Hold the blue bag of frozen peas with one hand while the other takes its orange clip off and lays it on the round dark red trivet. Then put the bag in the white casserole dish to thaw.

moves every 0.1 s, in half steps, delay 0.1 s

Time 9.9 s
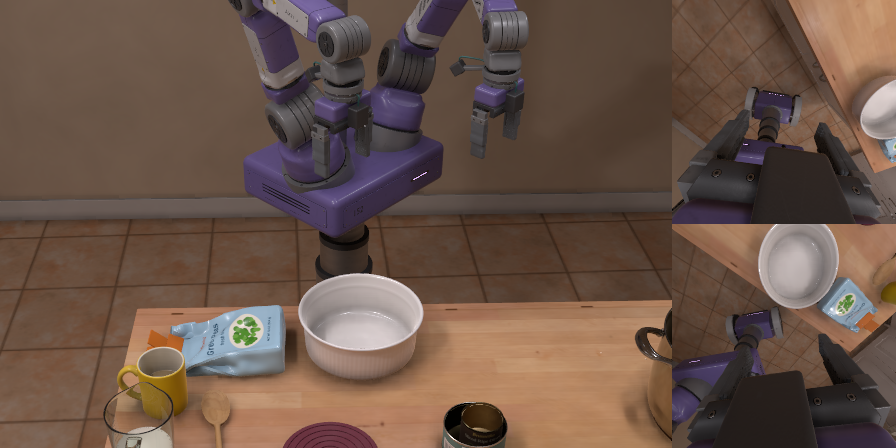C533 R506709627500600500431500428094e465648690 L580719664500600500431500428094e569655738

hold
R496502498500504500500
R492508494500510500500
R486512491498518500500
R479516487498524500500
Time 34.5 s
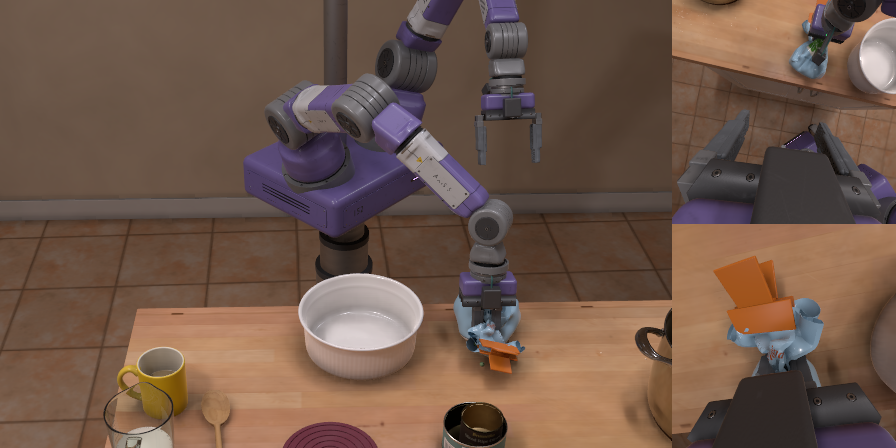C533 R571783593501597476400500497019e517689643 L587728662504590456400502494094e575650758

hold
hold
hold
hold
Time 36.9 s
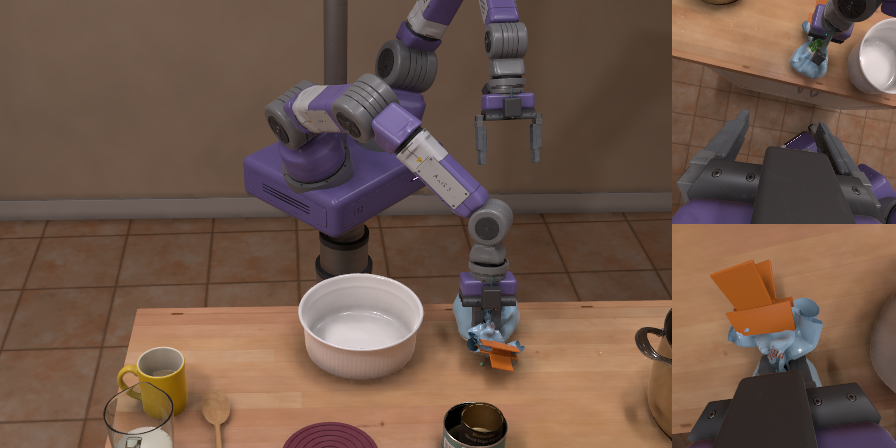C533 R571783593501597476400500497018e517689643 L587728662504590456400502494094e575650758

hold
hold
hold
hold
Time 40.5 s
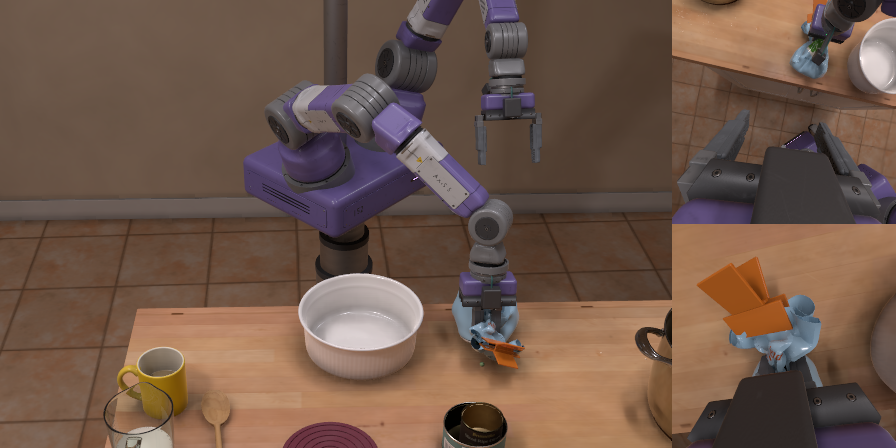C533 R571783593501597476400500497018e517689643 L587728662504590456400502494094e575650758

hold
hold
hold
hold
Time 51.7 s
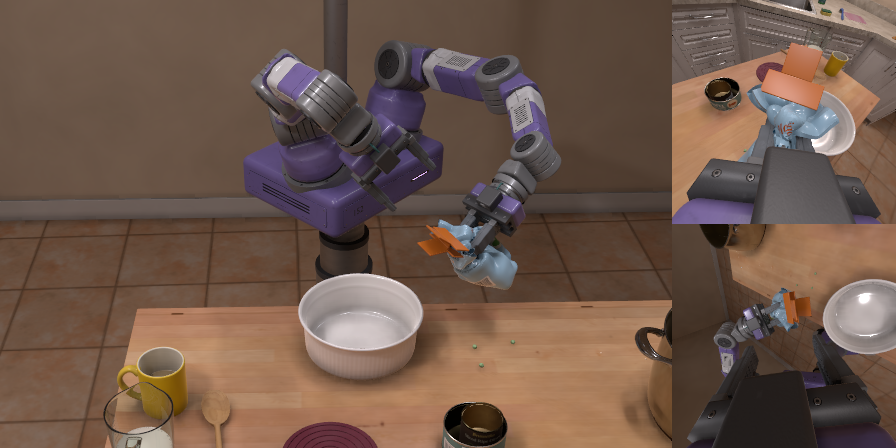C533 R534698590558577528431564466080e481677642 L555736597435549442432498573025e589706706

R498498500504498496500 L482478511486524507500
R498498500502498498500 L486482509488520507500
R502498502502498498500 L490484506492516504500
R502500502 L494490506494510502500
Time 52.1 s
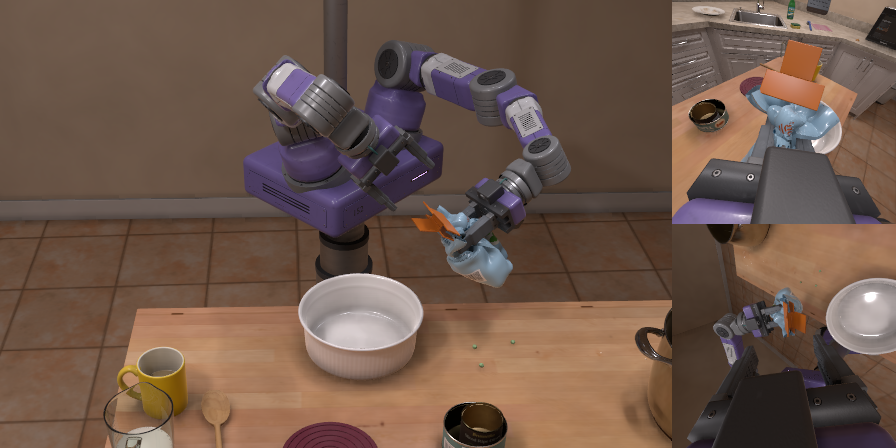C533 R534697590559575530434567466080e482679641 L553731598424540450446502584025e585711702

R500500500 L496494504496506502500
L498496502498504502490
hold
hold
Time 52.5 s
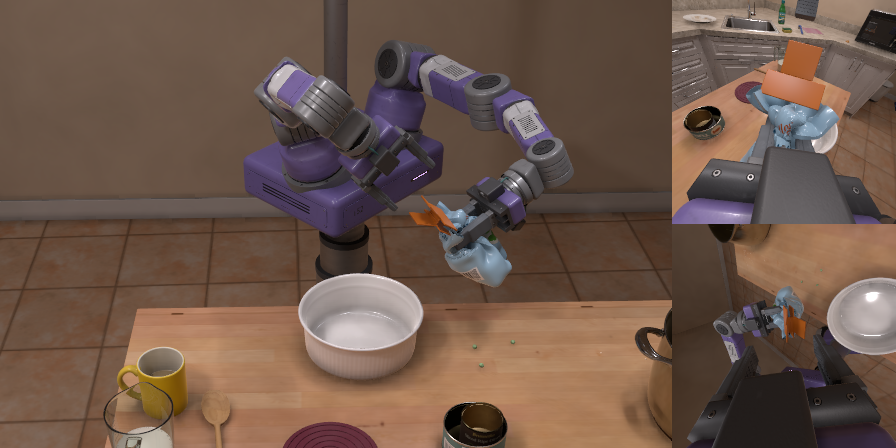C533 R534697590560574531434567466080e483680640 L552730599421538452449503586025e582713700

hold
hold
hold
hold
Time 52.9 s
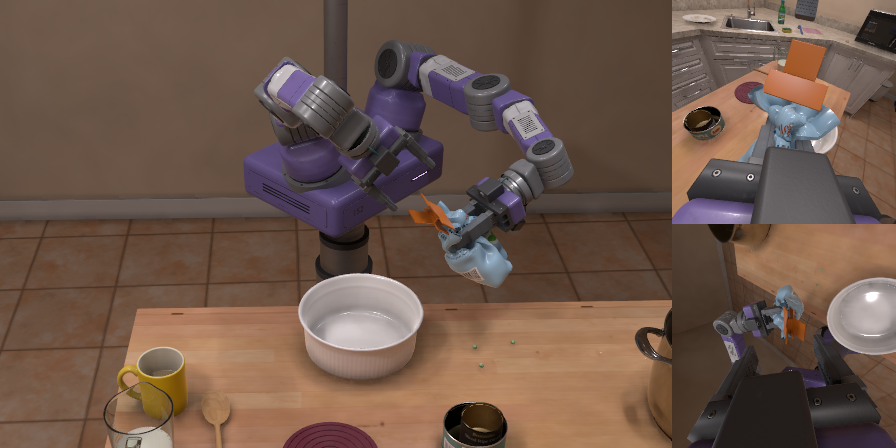C533 R534697590560574531434567466080e483680640 L552730599421538452449503586024e582713700

hold
hold
hold
hold
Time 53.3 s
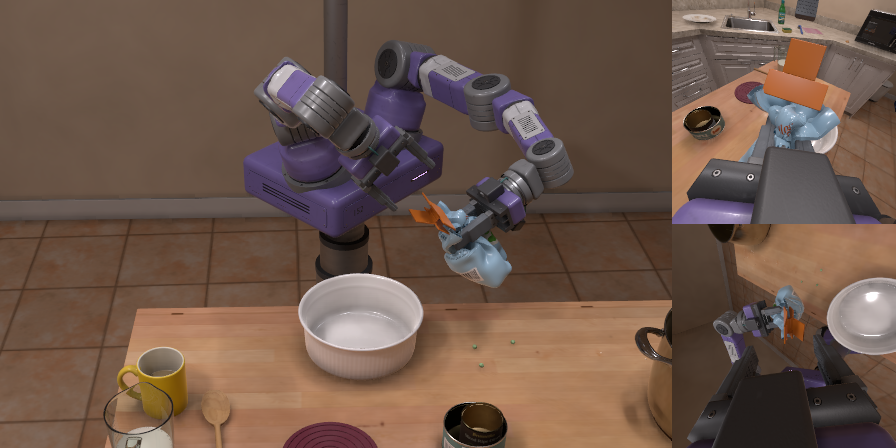C533 R534697590560574531434567466080e483680640 L552730599421538452449503586024e582713700

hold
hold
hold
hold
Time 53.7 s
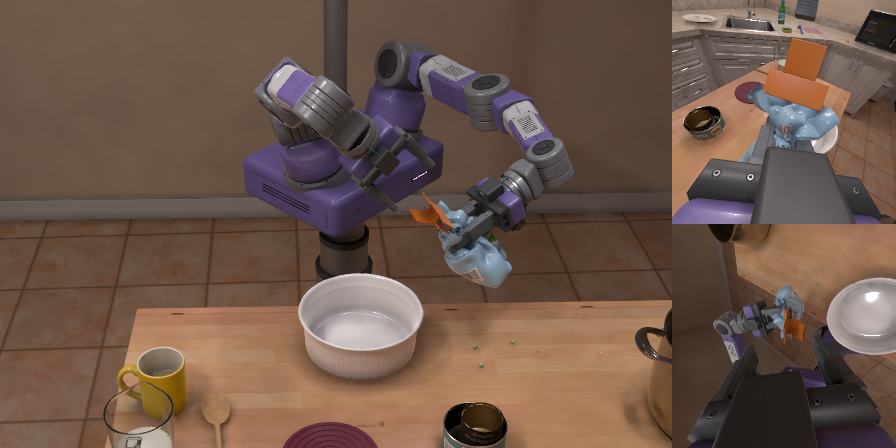C533 R534697590560574531434567466080e483680640 L552730599421538452449503586024e582713700

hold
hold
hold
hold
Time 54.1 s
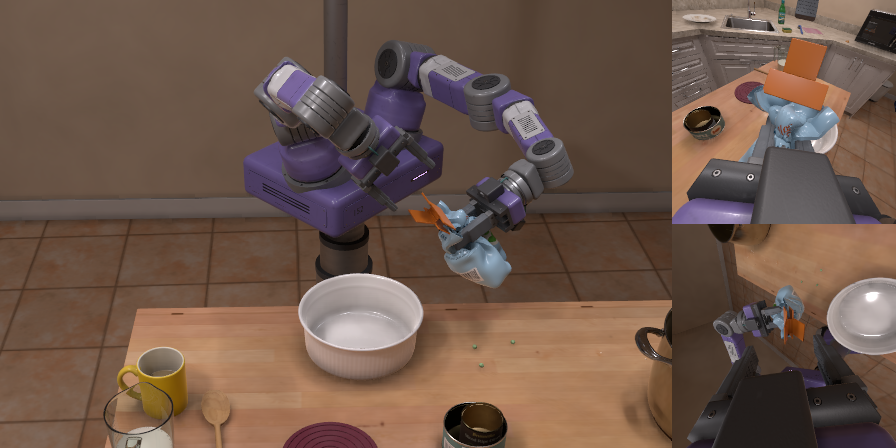C533 R534697590560574531434567466080e483680640 L552730599421538452449503586024e582713700

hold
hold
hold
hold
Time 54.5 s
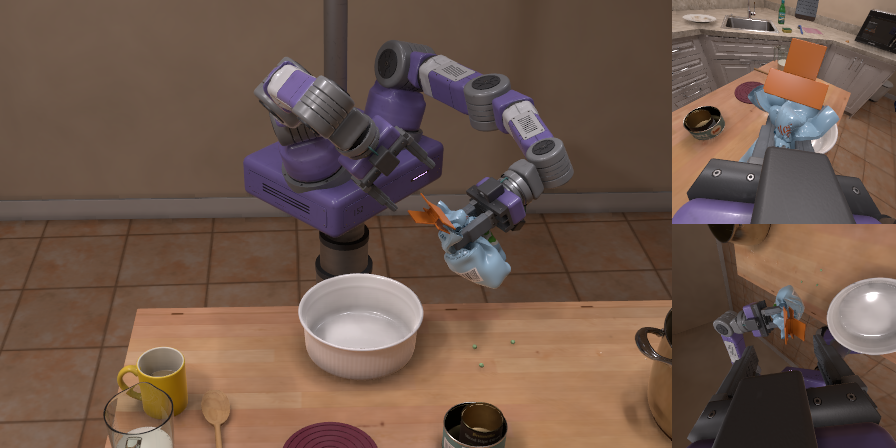C533 R534697590560574531434567466080e483680640 L552730599421538452449503586024e582713700

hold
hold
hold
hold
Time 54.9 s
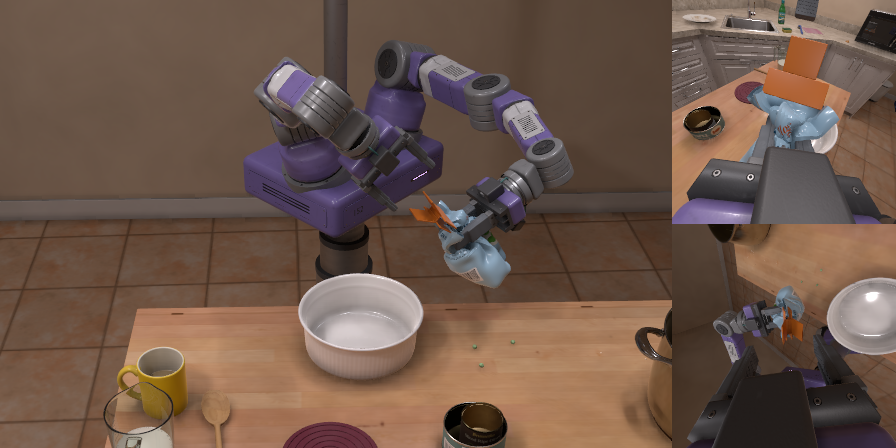C533 R534697590560574531434567466080e483680640 L552730599421538452449503586024e582713700

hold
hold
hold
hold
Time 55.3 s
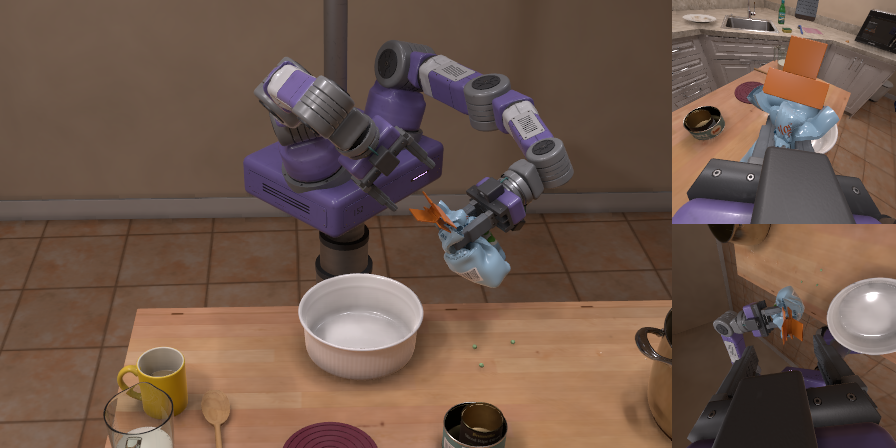C533 R534697590560574531434567466080e483680640 L552730599421538452449503586024e582713700

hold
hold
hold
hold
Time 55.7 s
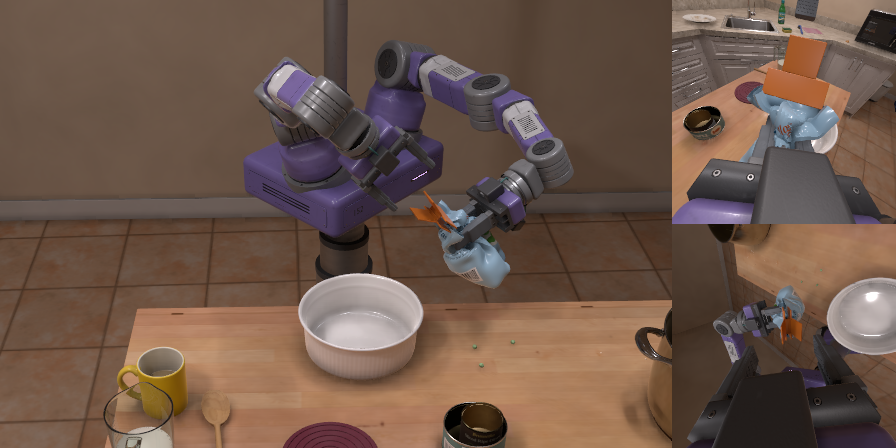C533 R534697590560574531434567466080e483680640 L552730599421538452449503586024e582713700

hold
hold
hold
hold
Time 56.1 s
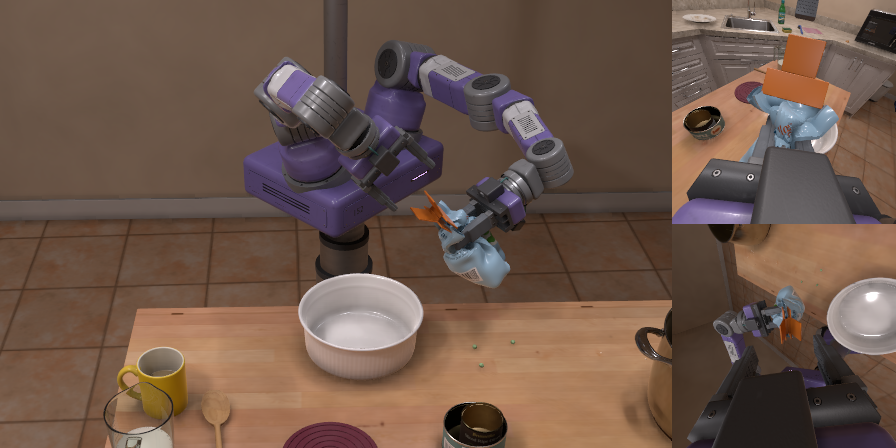C533 R534697590560574531434567466080e483680640 L552730599421538452449503586023e582713700

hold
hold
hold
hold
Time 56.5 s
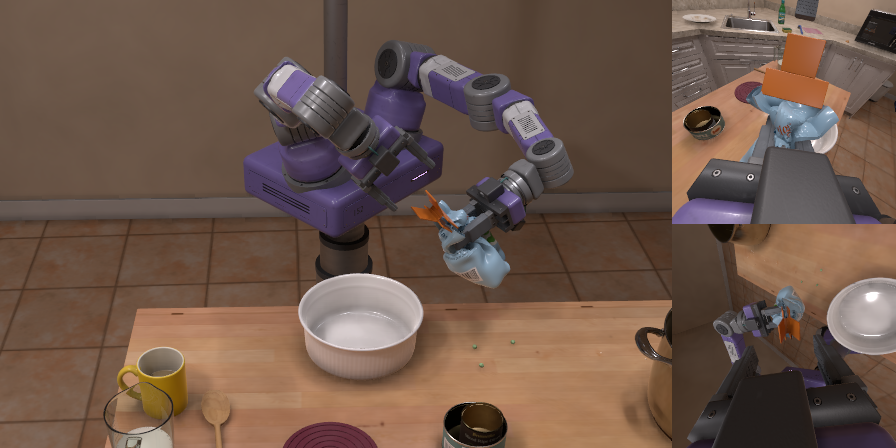C533 R534697590560574531434567466080e483680640 L552730599421538452449503586024e582713700

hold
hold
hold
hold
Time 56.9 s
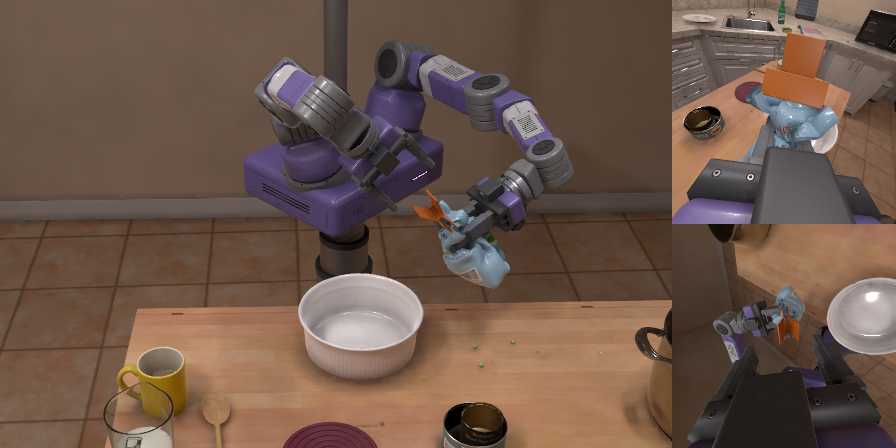C533 R534697590560574531434567466080e483680640 L552730599421538452449503586023e582713700

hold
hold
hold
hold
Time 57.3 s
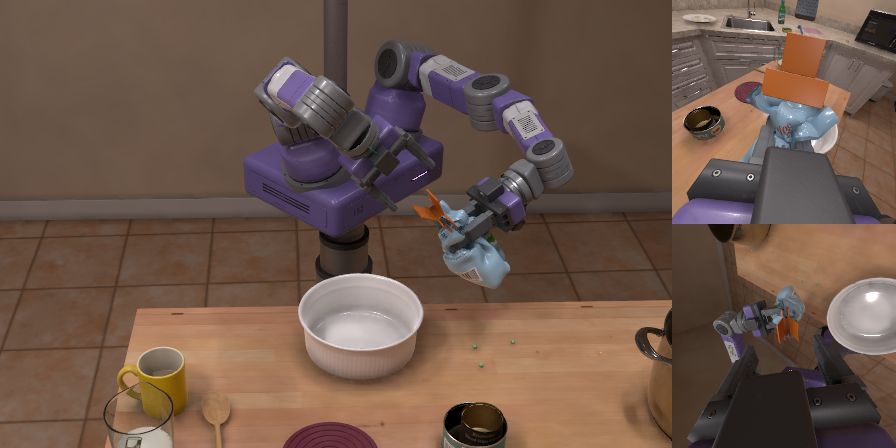C533 R534697590560574531434567466080e483680640 L552730599421538452449503586023e582713700

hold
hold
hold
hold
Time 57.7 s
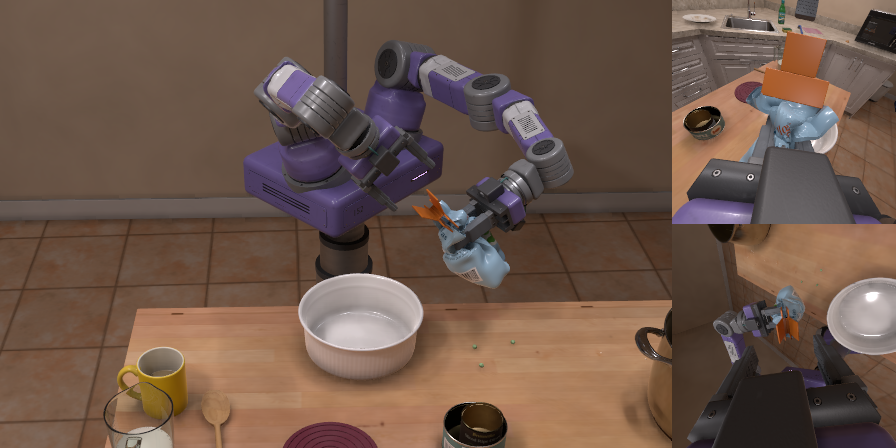C533 R534697590560574531434567466080e483680640 L552730599421538452449503586023e582713700

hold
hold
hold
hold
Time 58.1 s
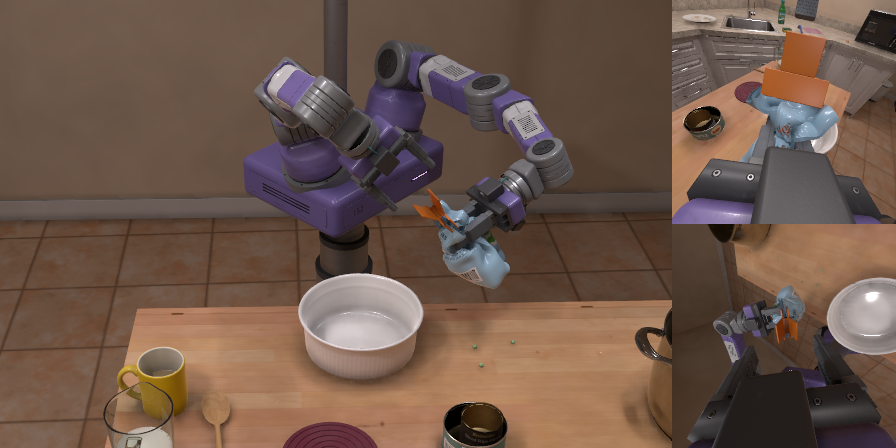C533 R534697590560574531434567466080e483680640 L552730599421538452449503586024e582713700

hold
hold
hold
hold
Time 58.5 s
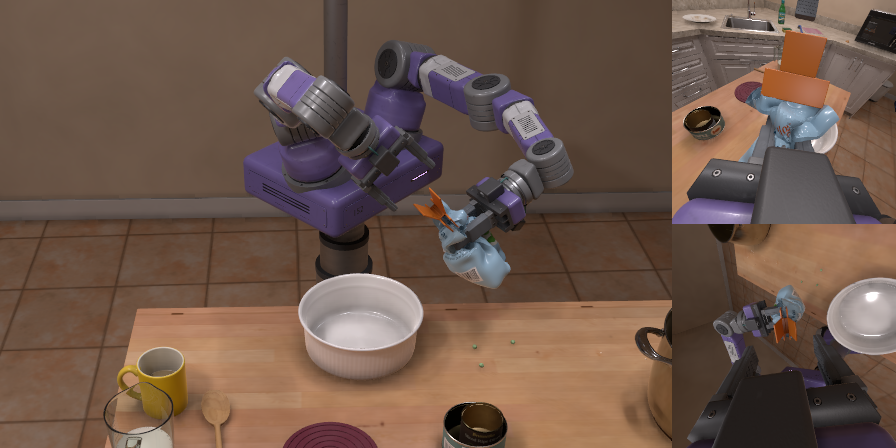C533 R534697590560574531434567466080e483680640 L552730599421538452449503586024e582713700

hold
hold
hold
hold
